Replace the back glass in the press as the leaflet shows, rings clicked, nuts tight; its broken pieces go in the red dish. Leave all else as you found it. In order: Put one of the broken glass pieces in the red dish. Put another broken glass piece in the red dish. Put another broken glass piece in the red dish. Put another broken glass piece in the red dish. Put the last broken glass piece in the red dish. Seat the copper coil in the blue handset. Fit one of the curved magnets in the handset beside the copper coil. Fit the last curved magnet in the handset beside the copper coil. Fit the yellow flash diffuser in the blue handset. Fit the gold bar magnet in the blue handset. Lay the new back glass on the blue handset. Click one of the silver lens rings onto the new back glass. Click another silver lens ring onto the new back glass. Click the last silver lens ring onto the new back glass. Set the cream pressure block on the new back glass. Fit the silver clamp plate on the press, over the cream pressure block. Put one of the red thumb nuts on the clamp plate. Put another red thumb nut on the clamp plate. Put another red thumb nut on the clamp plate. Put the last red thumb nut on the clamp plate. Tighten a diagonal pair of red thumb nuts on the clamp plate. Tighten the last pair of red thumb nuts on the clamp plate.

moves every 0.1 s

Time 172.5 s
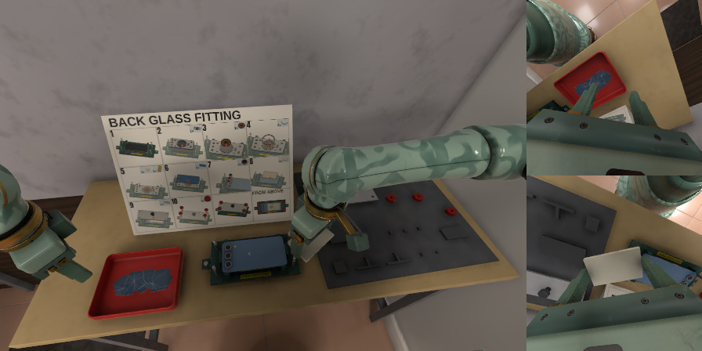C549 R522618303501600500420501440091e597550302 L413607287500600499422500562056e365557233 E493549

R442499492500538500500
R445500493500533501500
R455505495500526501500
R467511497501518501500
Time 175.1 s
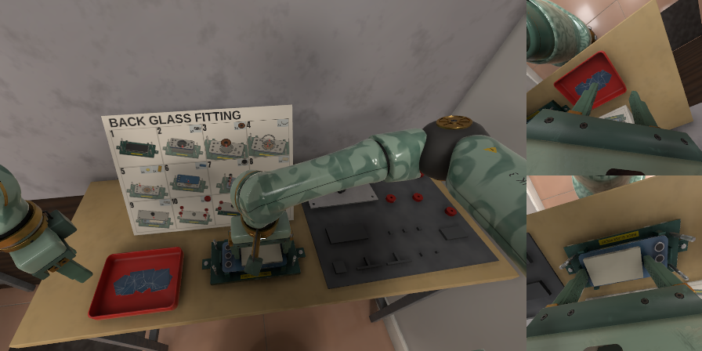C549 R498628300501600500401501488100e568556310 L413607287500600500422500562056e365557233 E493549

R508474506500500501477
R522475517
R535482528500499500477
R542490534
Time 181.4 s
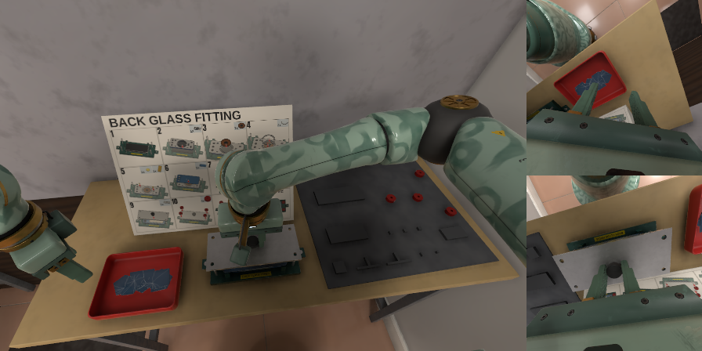C549 R493617300500600500401500488025e565549311 L413607287500600500422500562056e365557233 E493549

R500502501
R501504500
R501504500
R500503500
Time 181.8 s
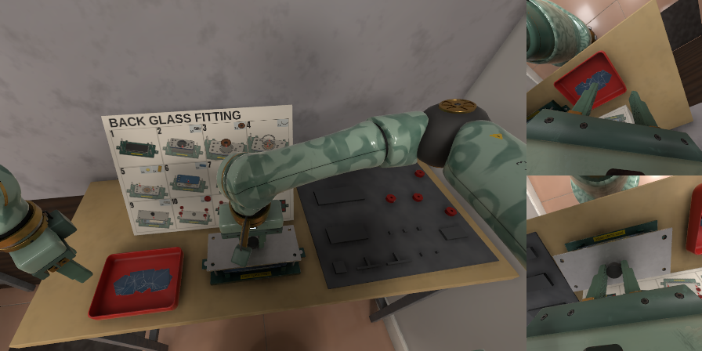C549 R493619301499600500401499488025e565550311 L413607287500600500422500562056e365557233 E493549

R500503499
hold
R501503500500499499500
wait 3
R501503501
R500503501
hold
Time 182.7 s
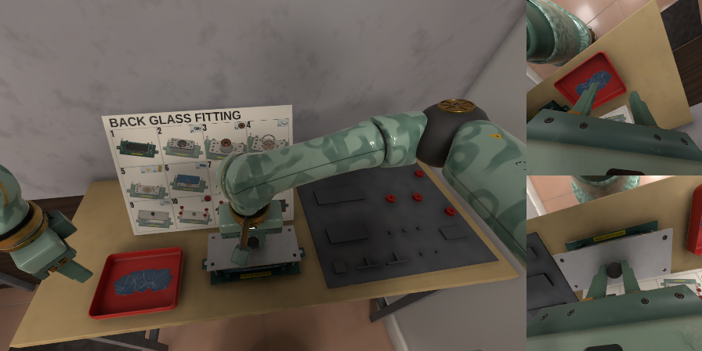C549 R493619301500600500401500488025e565550312 L413607287500600500422500562056e365557234 E493549

R499503500
hold
R499503499
R500503499
R501503499
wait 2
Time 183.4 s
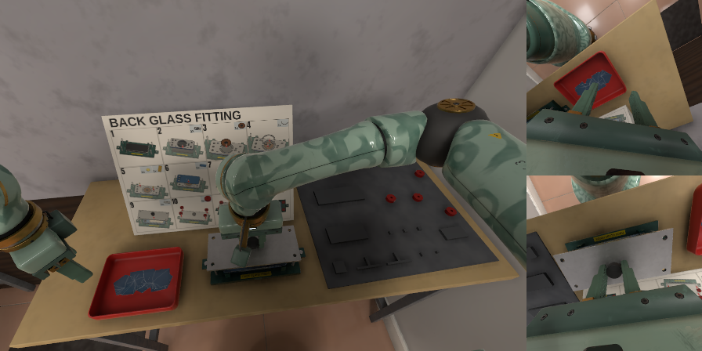C549 R493619301500600500401500488025e565550311 L413607287500600500422500562056e365557233 E493549

R502503500500500500500
R501503501
hold
hold
R499500499
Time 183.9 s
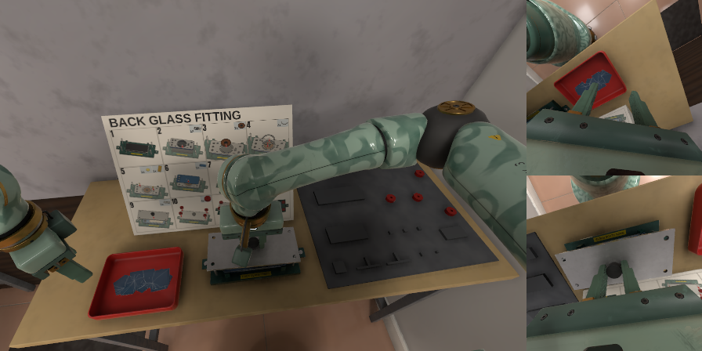C549 R493620301500600500401500488025e565551311 L413607287500600500422500562056e365557233 E493549

hold
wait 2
R499503499
R500506499
R499508499
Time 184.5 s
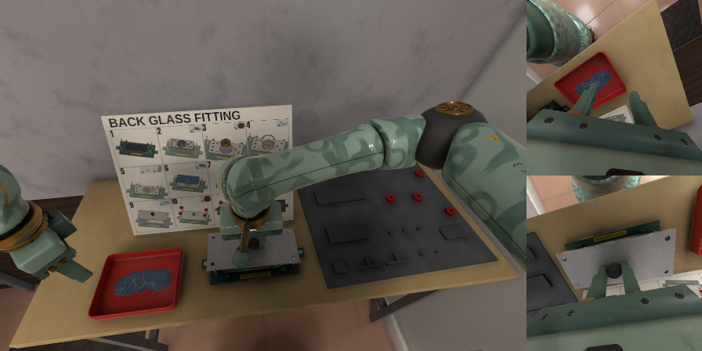C549 R493621301500600500401500488025e565552311 L413607287500600500422500562056e364557233 E493549

R499509499
R498509499
R498510499
hold
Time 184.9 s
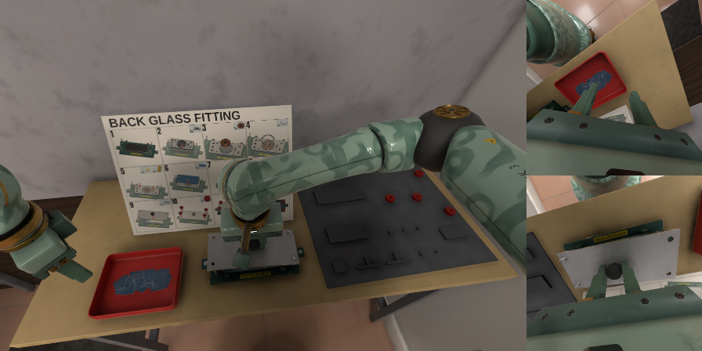C549 R494622301500600500401500488026e564553311 L413607287500600500422500562056e364557234 E493549

R498507499
R498506499
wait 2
R498503499
R498500499
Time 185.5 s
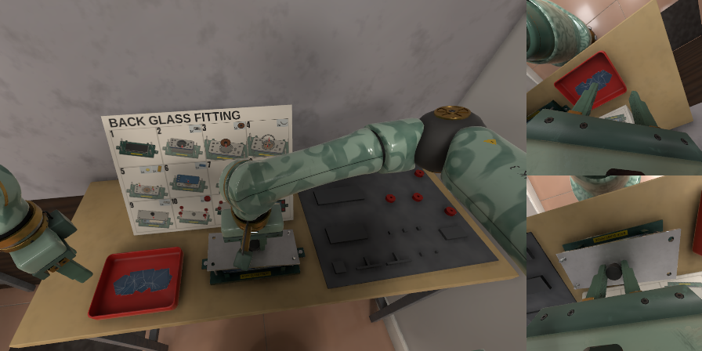C549 R494622301500600500401500488025e565553311 L413607287500600500422500562056e364557233 E493549

R498498499
R498495498
R498493498
R498493498500499500500
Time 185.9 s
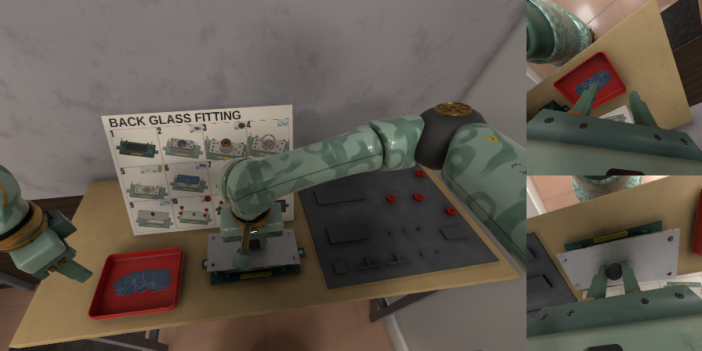C549 R494621300501600500401501488025e564552311 L413607287500600500422500562056e365557233 E493549

R498495499
hold
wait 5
R498498499500500500500
R498498499500500498500
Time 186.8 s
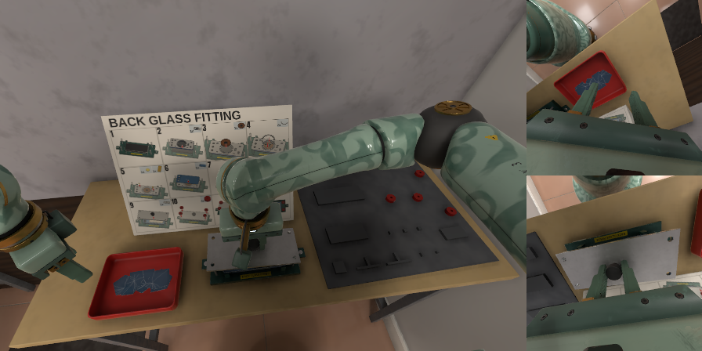C549 R494621300501600500401501487025e564551311 L413607287500600500422500562056e365557233 E493549

R499498500500500497500
R499498500500500498500
R499498500501500498500
R499498499501500497500
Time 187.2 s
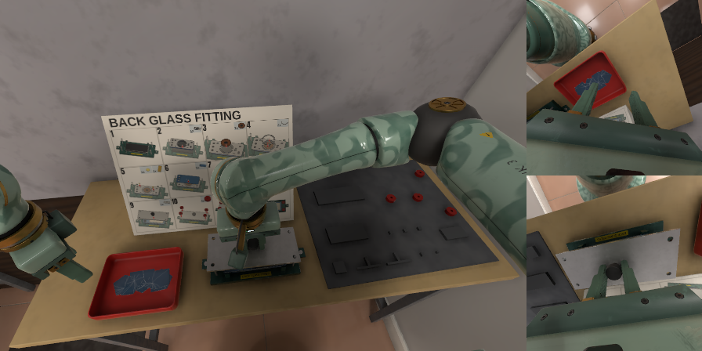C549 R493621300505600500401505487025e561550312 L413607287500600500422500562056e365557233 E493549

R499499499500500497500
R500499500500500497500
R500498500500500498500
R500498500500500498500
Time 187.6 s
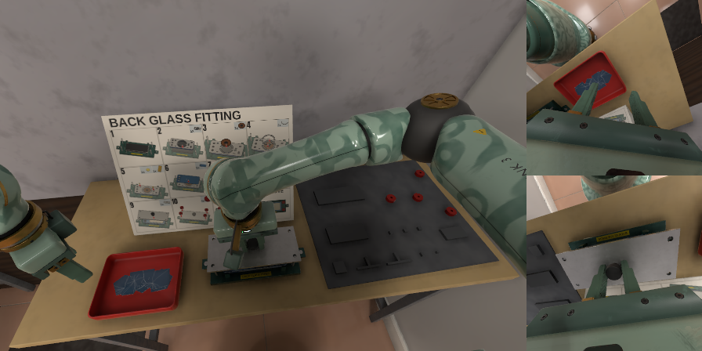C549 R494621300510599500401510487025e559548312 L413607287500600500422500562056e365557233 E493549

hold
hold
hold
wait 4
R500501499
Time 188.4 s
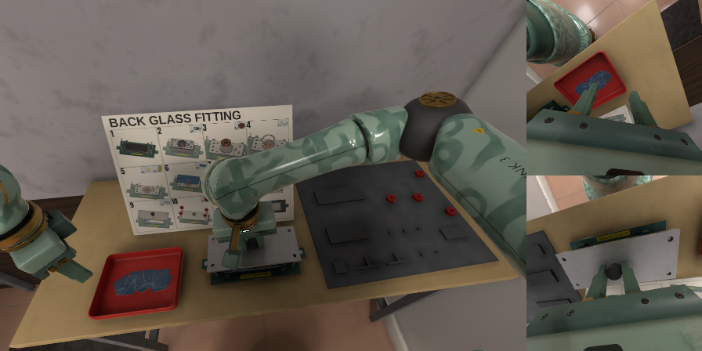C549 R494621300511599500401511487025e558548312 L413607287500600500422500562056e365557233 E493549

R501503499
R501504499
R500505499
R500505499
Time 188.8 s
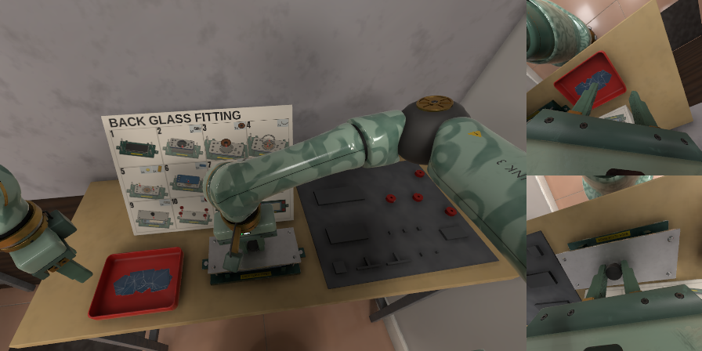C549 R494623300511599500401511487025e558550312 L413607287500600500422500562056e365557233 E493549

R500505500
R500504500
R500503499
hold
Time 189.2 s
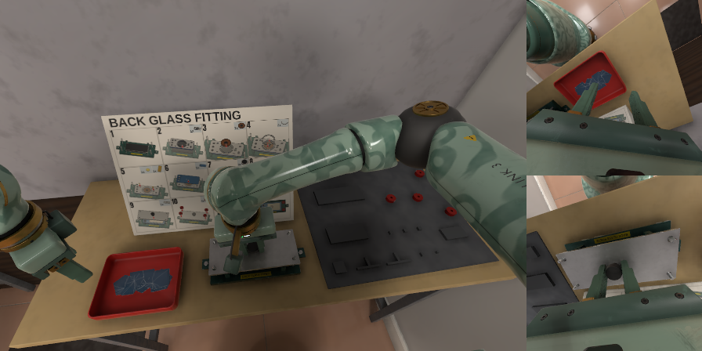C549 R494625300511599501401511487025e557551311 L413607287500600500422500562056e365557233 E493549

R501501499
R501501499500500499500
hold
hold
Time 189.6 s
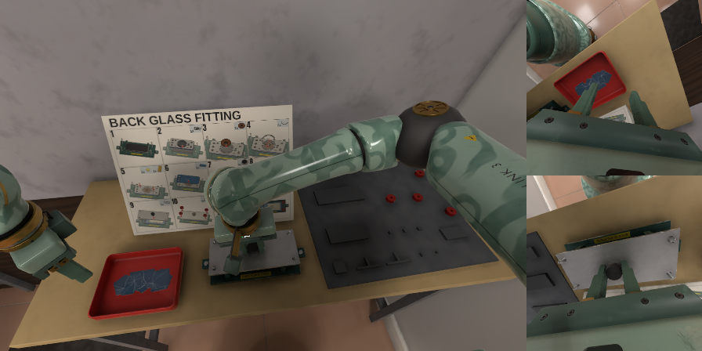C549 R494625300511599501401511488025e558551311 L413607287500600500422500562056e365557233 E493549

R501500501
R502499502
R502499502
hold
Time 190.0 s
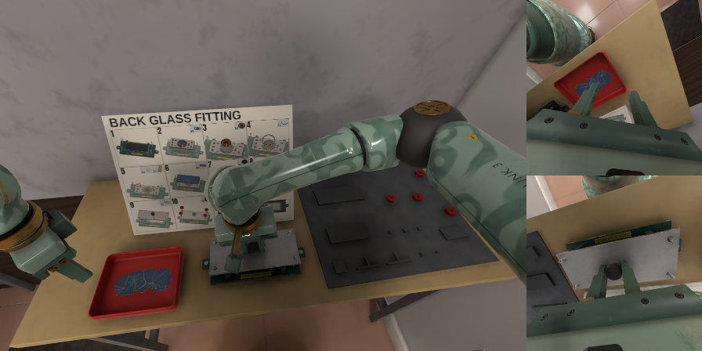C549 R494625301511599500401511487025e558551312 L413607287500600500422500562056e365557233 E493549

R500500500
R499500499
R498499498e498504499
R498500497e499505499
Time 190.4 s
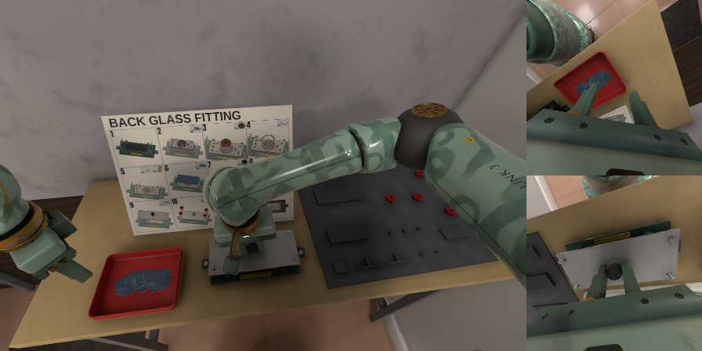C549 R493625300512599501401512488025e557552311 L413607287500600500422500562056e365557233 E493549

R499500497e499501500
hold
R500500499
R501500501500500500510
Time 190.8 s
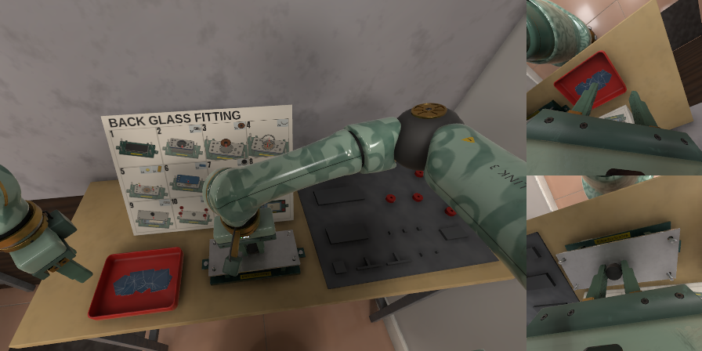C549 R493625300511599501401512488026e557552311 L413607287500600499422500562056e365557233 E493549

R501500501500500500509
R500499500
hold
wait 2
R500500500
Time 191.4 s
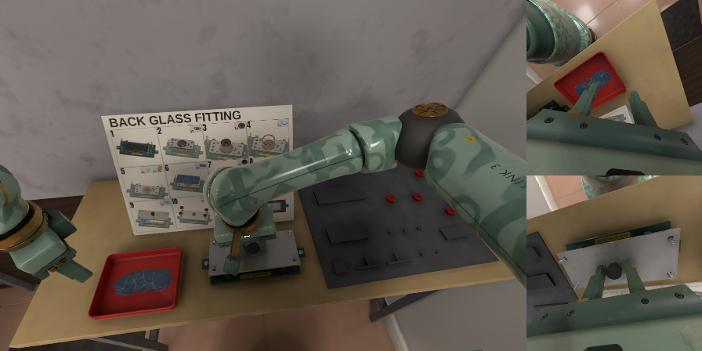C549 R494625300512599501401512488034e557552311 L413607287500600500422500562056e365557233 E493549

hold
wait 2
R501483500
R505469501
R525476510500500501500
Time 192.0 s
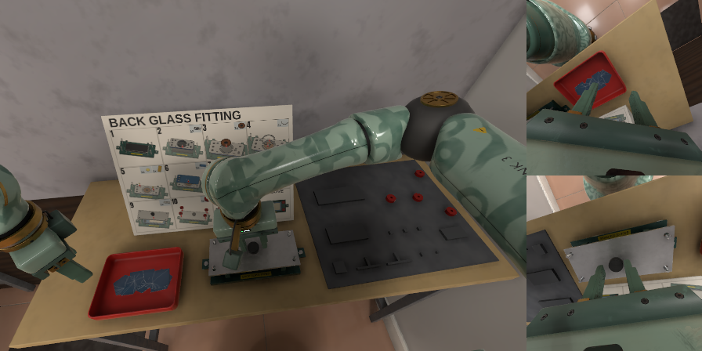C549 R495618301511599501401512488034e559546312 L413607287500600500422500562056e365557233 E493549

R546491520
R558498525499500501500e562502491
R559499525499500502500
R559500525500500502500
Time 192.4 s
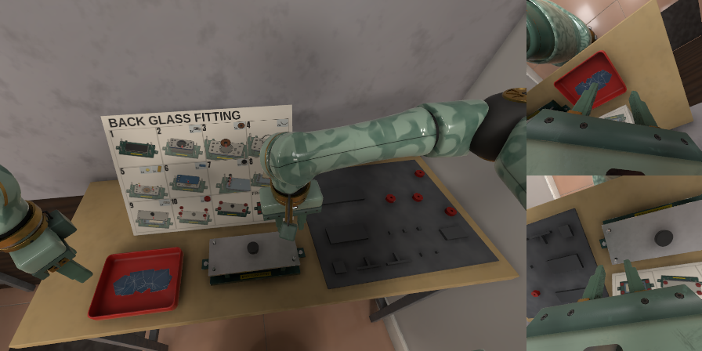C549 R517616311509600500401509488034e584546308 L413607287500600500422500562056e365557233 E493549

R558500525500500502497
R559500526
R558500526500500501500
R558500526501500502500
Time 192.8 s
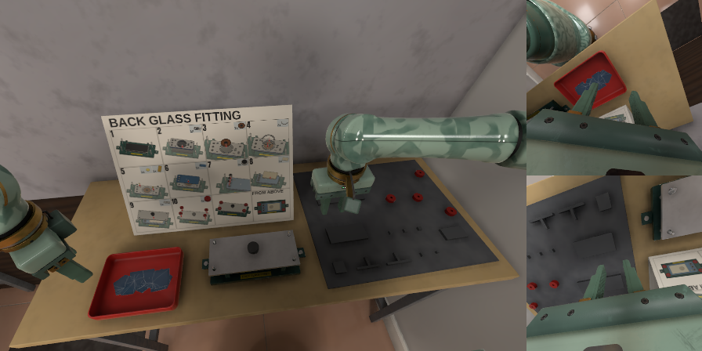C549 R543616323506600500401506487031e607546296 L413607287500600500422500562056e365557233 E493549

R558499526501501502500
R559499526500501502500
R557500525500500502500
R557502525501500501500
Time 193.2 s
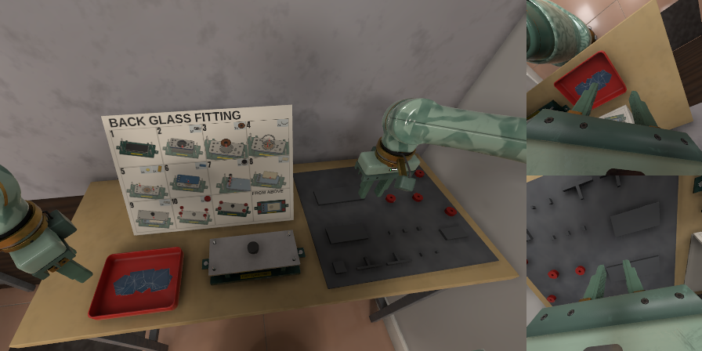C549 R569616334502600500401502488031e619546284 L413607287500600500422500562056e365557233 E493549

R554505525501500501500
R545513520
R533522515501500501500
R518525509
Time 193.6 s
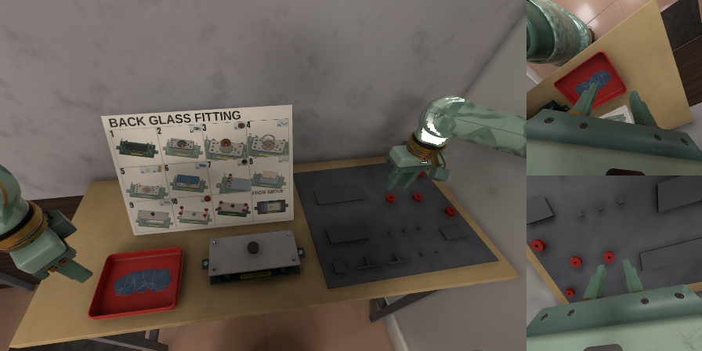C549 R590622343500600500401500488031e622548280 L413607287500600500422500562056e365557233 E493549

R506522504
R501513501
hold
hold
